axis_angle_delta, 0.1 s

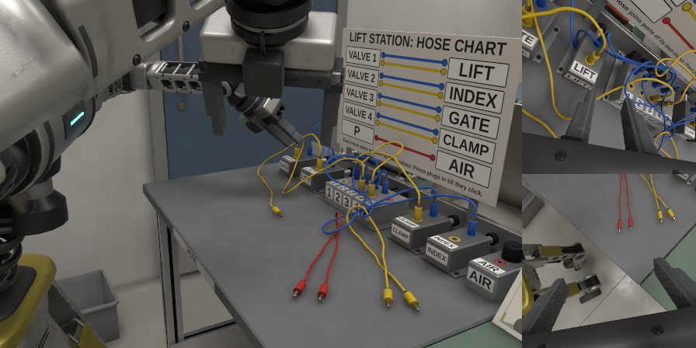R 358 -206 317, 10 51 -85, 96 -28 -5, 100. L 492 379 142, 73 4 -68, 43 -81 41, 30. Base. Camera 287 -673 431, 12 94 -33, 99 -12 0

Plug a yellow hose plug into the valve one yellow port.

right position: 0.0 0.0 0.0
left position: -1.4 -2.4 -0.3; rotation: -0.81 0.43 0.39 25.7
base: 0.0 0.0 0.0
